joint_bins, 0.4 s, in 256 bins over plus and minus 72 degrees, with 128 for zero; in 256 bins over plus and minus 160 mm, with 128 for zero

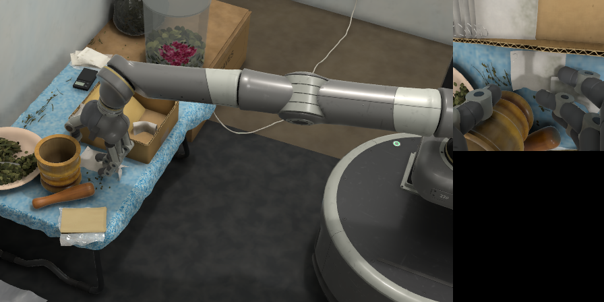R joints 72 87 -37 14 13 76 169, 248 -838 51, 0 -30 -95, 0 95 -30, 43, tips 0 -48 176, 30 45 178, 0 19 172, -30 45 178. Torso joints 237. Camera 1364 -132 1372, -67 -22 -71, -37 92 7

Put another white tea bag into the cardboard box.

124 122 130 141 130 122 126 96 128 132 128 128 126 128 128 124 130 128 127 128 128
